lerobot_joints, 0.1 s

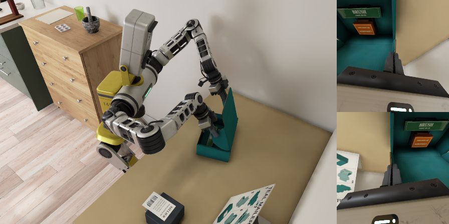R joints 116 33 -103 115 -99 75 71, 467 -80 181, 51 5 -86, -21 98 -7, 2. L joints 133 45 -124 120 -94 61 60, 472 164 182, 51 -6 -86, 23 97 7, 2. Torso joints 304. Base. Camera 564 -925 1082, -26 69 -68, 94 33 -3
{"right_j1.pos": 116.3, "right_j2.pos": 33.0, "right_j3.pos": -102.7, "right_j4.pos": 114.9, "right_j5.pos": -99.3, "right_j6.pos": 75.1, "right_j7.pos": 71.0, "right_grip.pos": 2, "left_j1.pos": 133.1, "left_j2.pos": 44.6, "left_j3.pos": -123.5, "left_j4.pos": 119.6, "left_j5.pos": -93.5, "left_j6.pos": 60.6, "left_j7.pos": 59.6, "left_grip.pos": 2, "t1.pos": 304.1, "forward.pos": 0.0, "left.pos": 0.0, "turn_left.pos": 0.0}

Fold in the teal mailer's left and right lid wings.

{"right_j1.pos": 116.9, "right_j2.pos": 29.7, "right_j3.pos": -104.6, "right_j4.pos": 118.8, "right_j5.pos": -104.4, "right_j6.pos": 77.1, "right_j7.pos": 91.2, "right_grip.pos": 4, "left_j1.pos": 133.8, "left_j2.pos": 41.7, "left_j3.pos": -125.3, "left_j4.pos": 124.5, "left_j5.pos": -100.5, "left_j6.pos": 61.2, "left_j7.pos": 81.5, "left_grip.pos": 4, "t1.pos": 303.4, "forward.pos": -0.1, "left.pos": 0.0, "turn_left.pos": 0.0}
